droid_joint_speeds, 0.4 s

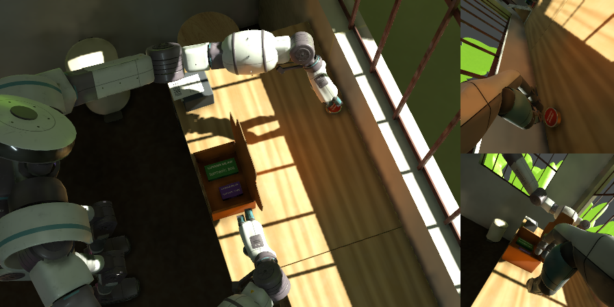R joints 82 72 -67 109 -50 55 108, 590 -247 932, 1 33 -94, 5 94 34, 62, tips 21 17 153, 30 99 154, 6 100 155. L joints 89 19 -44 48 72 -62 -76, 1014 158 862, 39 9 -92, -20 98 1, 0, tips 21 -47 153, 31 -68 155, 6 -68 155. Torso joints 443. Base. Camera 461 -679 2644, 8 38 -92, 96 -28 -3

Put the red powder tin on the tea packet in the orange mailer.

[0.00, 0.00, 0.00, 0.00, 0.00, 0.00, 0.00, 0.48, 0.000, 0.000, 0.000, 0.000, 0.000, 0.000, 0.000, 0.000, 0.000, 0.03, -0.04, -0.01, -0.08, -0.05, 0.01, 0.16, 0.45, 0.000, 0.054, -0.004, -0.001, -0.054, -0.004, 0.000, -0.060, -0.004, 0.000, 0.000, 0.000, 0.000]
